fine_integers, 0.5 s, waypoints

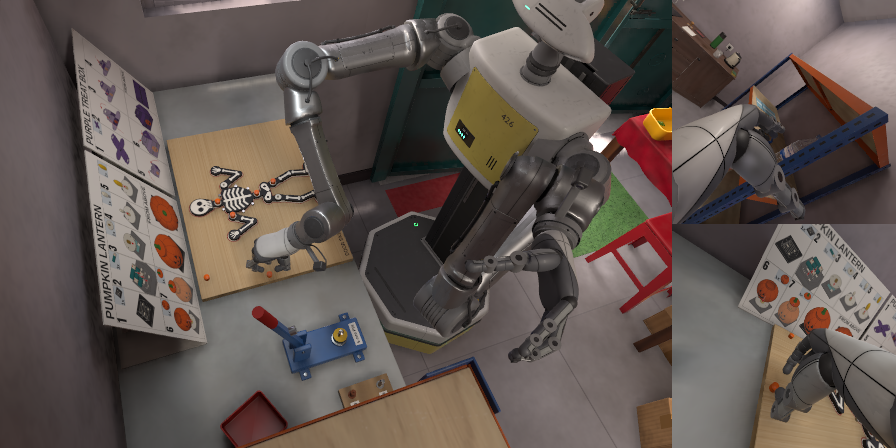R 687 -32 51, 4 -3 -100, 89 -44 5, 12, tips 16 31 122, 18 71 123, 7 47 80, -11 43 71. L 555 380 574, 99 -14 -3, -14 -99 8, 104, tips 9 10 133, 25 -112 135, 7 -113 135, -11 -113 131. Base. Camera 899 434 1108, -34 -40 -85, -85 51 11
68682,-3165,5097,26325,16327,330,1210,1642,3072,12215,1804,7088,12333,707,4716,7989,-1072,4324,7117,55496,37958,57433,21465,-682,20815,10370,877,989,13310,2490,-11246,13485,651,-11254,13531,-1136,-11320,13130,0,0,0

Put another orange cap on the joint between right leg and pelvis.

68553,-3470,2018,26363,16452,379,1203,1677,3060,12215,1803,7078,12326,706,4723,8007,-1073,4296,7165,55503,37968,57414,21458,-693,20826,10370,878,986,13311,2493,-11248,13484,652,-11251,13532,-1136,-11319,13130,-3,1,0
